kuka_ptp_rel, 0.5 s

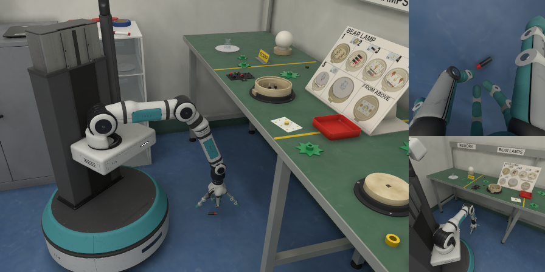R joints -54 83 75 -1 21 -73, 379 440 87, 1 0 -100, -61 79 0, 23, tips 0 -19 147, 111 -36 131, 11 16 147, -12 15 147, -113 -37 129. Torso joints 231. Base. Camera 1133 -817 1387, -48 71 -51, 82 57 2

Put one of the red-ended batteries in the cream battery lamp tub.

PTP_REL {A1 -0.67, A2 5.84, A3 -4.01, A4 1.17, A5 -1.45, A6 -0.42}
